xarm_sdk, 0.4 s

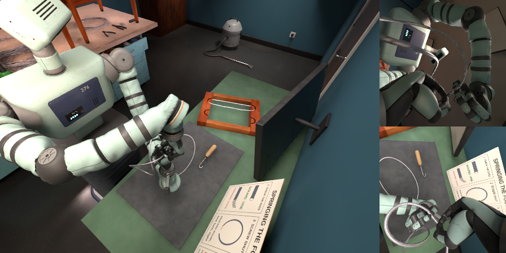R 471 37 306, -53 -36 -77, 74 25 -63, 0, tips 15 31 92, 16 42 92, 6 38 52. L 458 65 307, 36 34 87, 90 12 -42, 0, tips 15 -32 91, 16 -42 92, 6 -38 53. Base. Camera 725 -188 834, -37 54 -76, 82 57 1
right.set_servo_cartesian([470.7, 36.8, 306.0, -140.8, 7.8, 114.7])
right.set_gripper_position(0)
right.move_thumb(15.3, 31.1, 92.5)
right.move_index(16.0, 42.0, 92.4)
right.move_middle(5.6, 37.9, 52.5)
left.set_servo_cartesian([458.0, 65.2, 307.1, -25.5, -14.9, -75.1])
left.set_gripper_position(0)
left.move_thumb(15.0, -31.9, 90.7)
left.move_index(16.1, -41.7, 91.7)
left.move_middle(5.8, -38.0, 52.6)
base.move(0.0, 0.0, 0.0)

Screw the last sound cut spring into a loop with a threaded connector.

right.set_servo_cartesian([471.8, 33.7, 315.3, -145.1, 6.1, 118.7])
right.move_thumb(19.2, 56.8, 71.2)
right.move_index(22.0, 20.0, 70.4)
right.move_middle(5.6, 37.9, 52.6)
left.set_servo_cartesian([456.8, 61.2, 317.8, -21.2, -11.7, -71.9])
left.move_thumb(20.7, -54.9, 68.6)
left.move_index(21.1, -23.8, 77.7)
left.move_middle(5.8, -38.0, 52.7)
base.move(0.0, 0.1, 0.0)
